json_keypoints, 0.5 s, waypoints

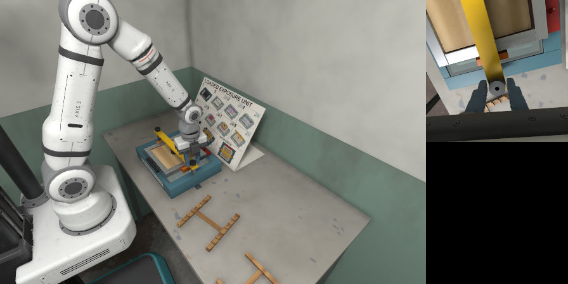R 440 33 120, 0 0 -100, 100 -6 0, 31. Base. Camera 164 -589 735, 40 68 -61, 86 -52 -1
{"arm": {"points": [440.4, 33.4, 240.3, 414.5, 35.0, 120.4, 465.8, 31.9, 120.2]}, "base": [0.0, 0.0, 0.000]}

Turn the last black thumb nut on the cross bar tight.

{"arm": {"points": [440.7, 33.4, 241.1, 430.5, 35.9, 121.1, 450.3, 31.1, 121.0]}, "base": [0.2, 0.0, 0.000]}
